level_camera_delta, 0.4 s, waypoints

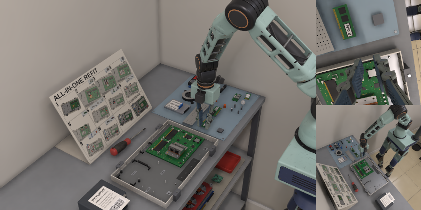R 151 999 1213, 0 100 0, 82 0 -57, 22. Base. Camera 1077, -2 60 80, 100 3 0

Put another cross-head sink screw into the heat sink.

R595500614500500500500 B500500500
